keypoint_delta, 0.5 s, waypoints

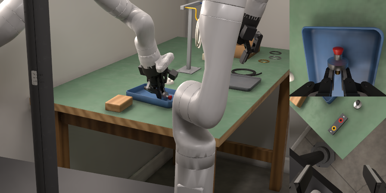R 254 348 1392, -29 94 19, 94 24 25, 85. L 63 553 1670, 26 90 35, -52 44 -73, 12. Camera 591, 0 32 95, 100 -1 0

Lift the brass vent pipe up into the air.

R472516565511485516412479490 L481439502513494503497504489
